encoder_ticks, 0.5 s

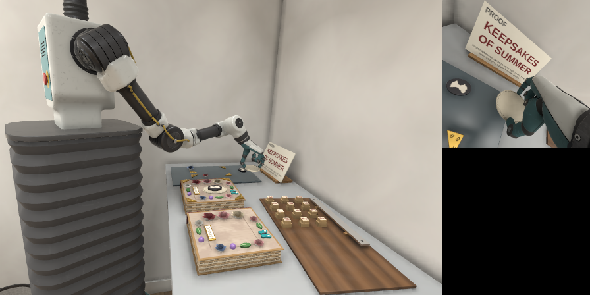R joints 33 -7 64 -29 -67 40, 618 -221 74, 0 0 -100, 84 -55 0, 39, tips 15 10 116, 16 83 117, 7 45 63, -10 42 56, -22 41 51. Torso joints 462. Base. Camera -195 -875 398, 66 71 -23, 74 -67 5
2429,1965,2773,1721,1280,2498,39,15,10,116,16,83,117,7,45,63,-10,42,56,-22,41,51,462,0,0,2048

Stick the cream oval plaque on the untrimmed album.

2293,2091,3010,1768,1110,2609,24,17,34,111,18,60,111,7,44,63,-11,42,56,-21,41,51,462,0,0,2048
